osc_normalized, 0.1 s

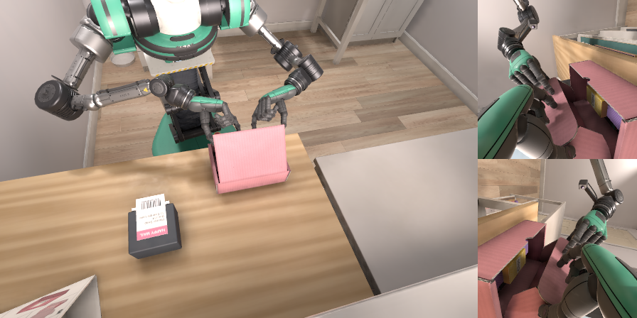R 562 0 895, 84 13 -52, -11 99 7, 45, tips 17 7 125, 16 89 125, 6 43 74, -10 40 66, -21 39 60. L 586 130 897, 75 -41 -52, 44 89 -7, 45, tips 16 -7 124, 15 -90 125, 7 -44 75, -10 -40 66, -21 -39 60. Base. Camera 963 -161 1447, -47 25 -84, 39 92 5

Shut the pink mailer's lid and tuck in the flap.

[0.005, 0.000, -0.002, -0.014, 0.002, 0.013, 0.37, 0.000, 0.000, 0.000, -0.006, -0.006, 0.000, 0.000, 0.000, 0.000, 0.000, 0.000, 0.000, 0.000, 0.000, 0.000, 0.000, 0.000, 0.000, 0.000, 0.000, 0.000, 0.38, 0.000, 0.000, 0.000, 0.003, 0.007, -0.003, 0.000, 0.000, 0.000, 0.000, 0.000, 0.000, 0.000, 0.000, 0.000, 0.000, 0.000, 0.000]
